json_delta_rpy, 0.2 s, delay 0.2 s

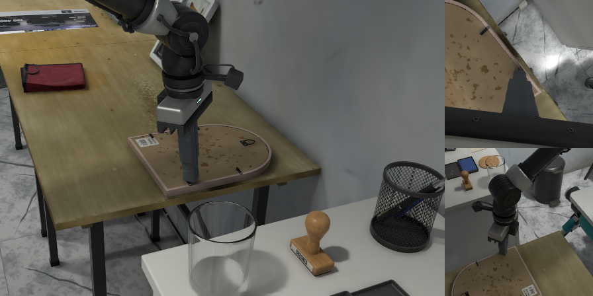R 721 90 764, 11 1 -99, -71 -70 -8, 0. Camera 378 -674 1293, 41 77 -49, 90 -43 7

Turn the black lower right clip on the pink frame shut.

{"arm": {"position": {"x": 2.4, "y": 0.3, "z": 20.9}, "rotation": {"roll": -0.1, "pitch": 0.4, "yaw": 0.3}, "grip": 0.20}}
